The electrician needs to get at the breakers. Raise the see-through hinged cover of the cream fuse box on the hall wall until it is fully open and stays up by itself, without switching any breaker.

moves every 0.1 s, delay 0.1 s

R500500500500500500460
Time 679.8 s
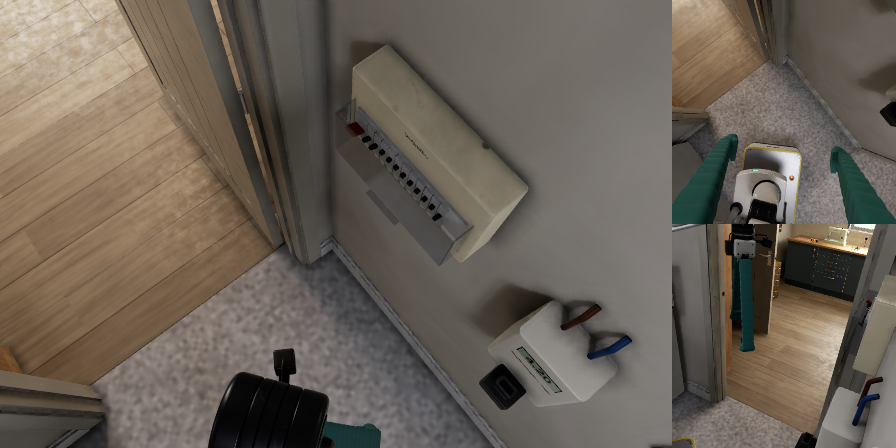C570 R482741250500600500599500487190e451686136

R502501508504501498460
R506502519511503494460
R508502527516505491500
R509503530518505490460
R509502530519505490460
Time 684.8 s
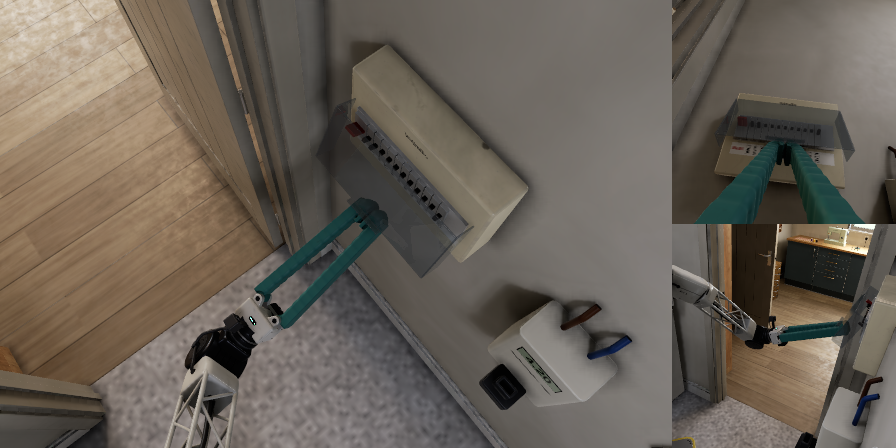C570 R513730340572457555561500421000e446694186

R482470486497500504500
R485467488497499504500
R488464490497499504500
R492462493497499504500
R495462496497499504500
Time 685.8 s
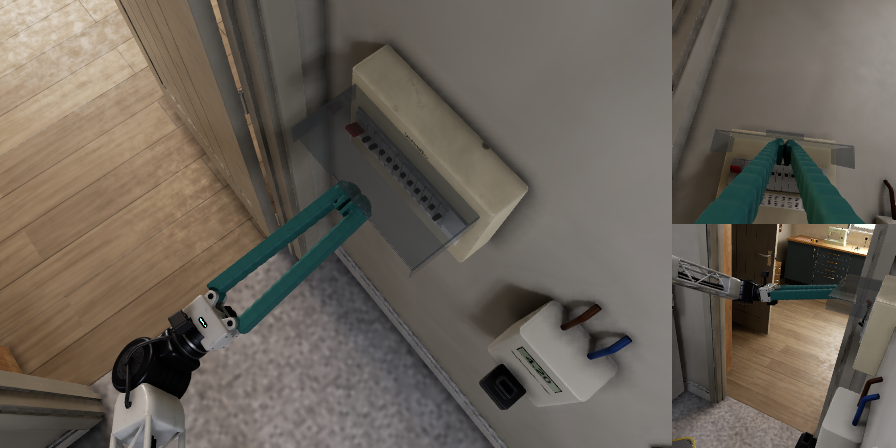C570 R505698334577473558561500420000e446687153

R504488503
R503492503
R503493502
hold
hold
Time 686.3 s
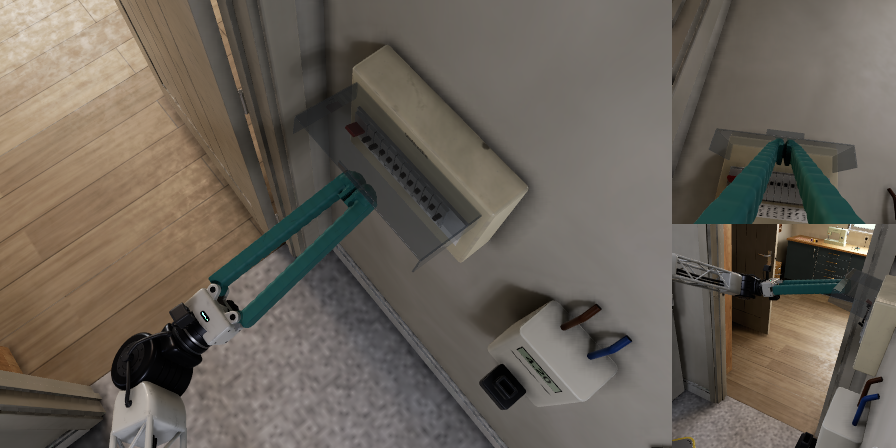C570 R507693335576473559561500421000e447687151

R496508497500500501540
R490518492499500502540
R480525484498500502540
R471525476498500502540
R464522471498500502540
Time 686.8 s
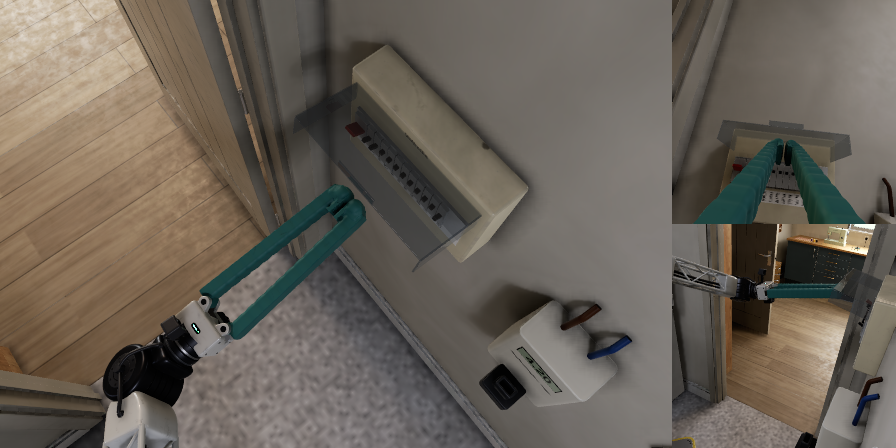C570 R501700331576475559561500421006e447686150

R461518469498501502540
R462515469498501503540
R466511473499501503540
R480506483499501502540
R492502495499501501540
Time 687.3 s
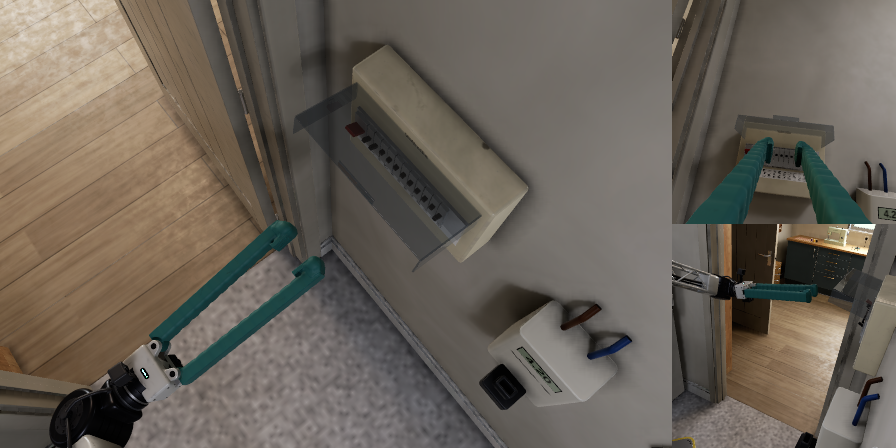C570 R482708316577479560562500421051e447686141

R500500500500501500540
R500500500500500500540
R500500500500500500540
R500499500500500500540
R500500501500500500540
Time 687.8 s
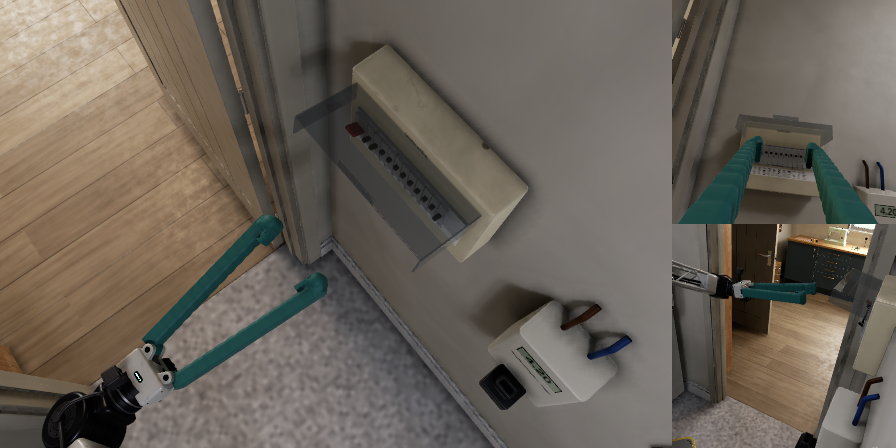C570 R482708316577479560561500421096e446686141

R501500500500500500540
R500500500500500500540
R500500500500500500540
R500500500500500500540
R500500500500500500540
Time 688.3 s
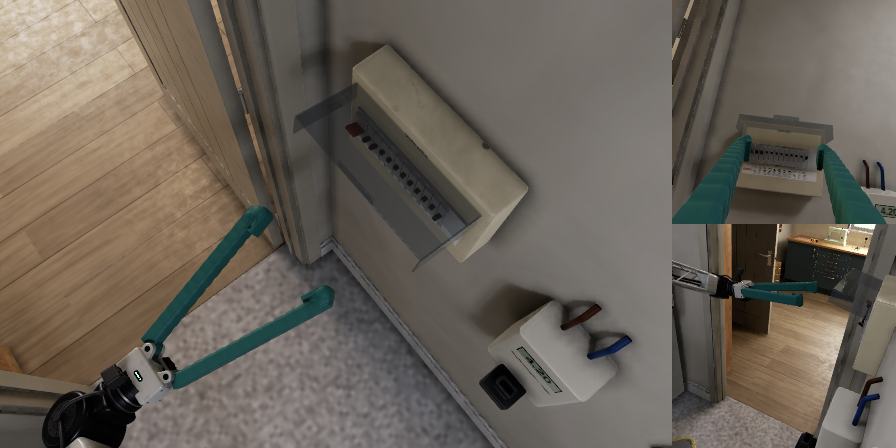C570 R482709316577479560561500421141e446686141

R500500500500500500540
R500500500500500500536
hold
hold
hold
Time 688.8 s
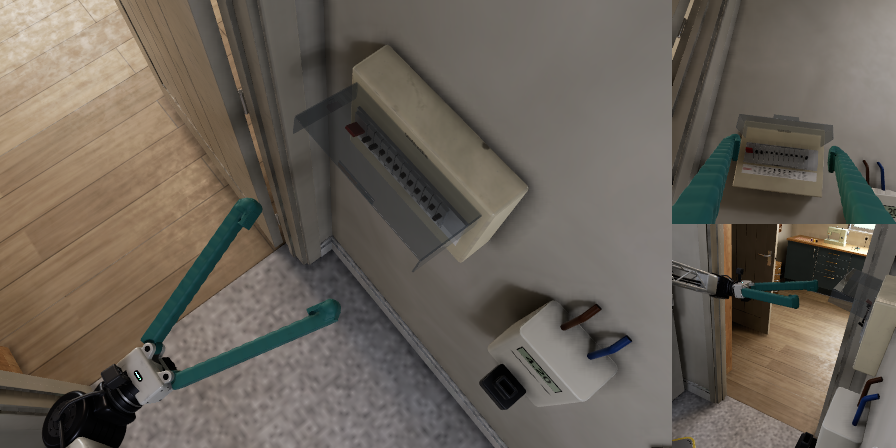C570 R481709316577479560561500421186e446686141

hold
hold
hold
hold
hold
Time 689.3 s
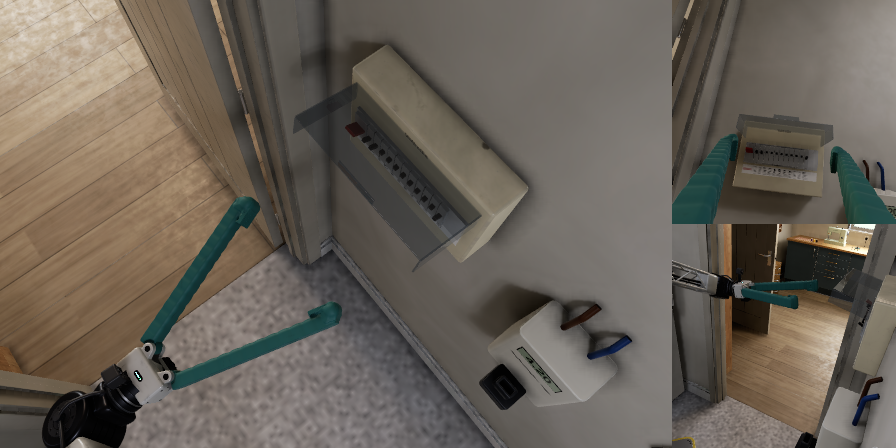C570 R481709316577479560561500421190e446686141

hold
hold
hold
hold
hold
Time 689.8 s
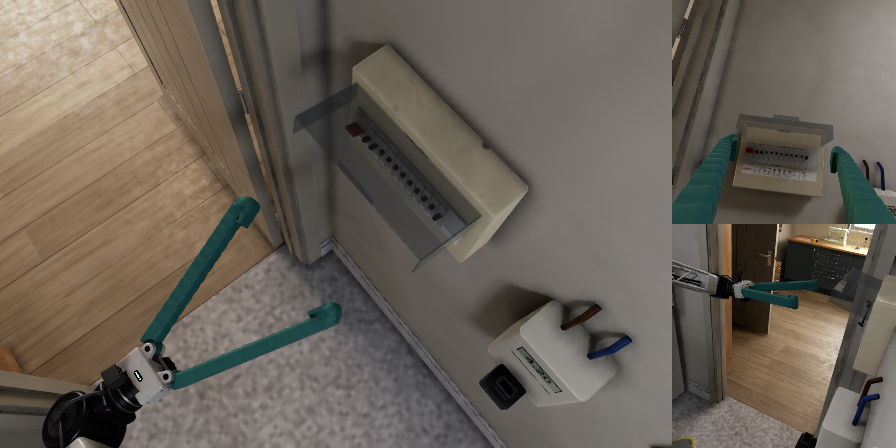C570 R481709316577479560561500421190e446686141

done
